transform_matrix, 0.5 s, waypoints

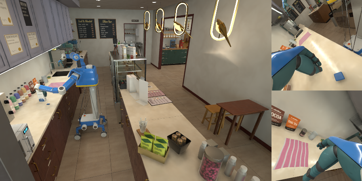R 476 -405 401, 0 0 -100, 86 -51 0, 96, tips 15 -12 123, 21 106 124, 4 106 125. L 527 352 137, 0 -1 -100, -1 100 -1, 2, tips 15 -39 125, 21 -56 125, 4 -56 125. Base. Camera -513 2469 1099, -14 -90 -41, -99 16 0
right matrix: 0.509 0.861 0.004 0.476 0.861 -0.509 -0.001 -0.405 0.001 0.004 -1.000 0.401; gripper: 0.096; thumb: 0.015 -0.012 0.123; index: 0.021 0.106 0.124; middle: 0.004 0.106 0.125
left matrix: -1.000 -0.013 0.003 0.527 -0.013 1.000 -0.006 0.352 -0.003 -0.006 -1.000 0.137; gripper: 0.002; thumb: 0.015 -0.039 0.125; index: 0.021 -0.056 0.125; middle: 0.004 -0.056 0.125
base: 0.000 0.000 0.000

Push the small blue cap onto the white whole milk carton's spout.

left matrix: -0.994 0.106 0.000 0.521 0.106 0.994 -0.007 0.359 -0.001 -0.007 -1.000 0.100; gripper: 0.045; thumb: 0.015 -0.017 0.125; index: 0.021 -0.076 0.126; middle: 0.004 -0.077 0.125
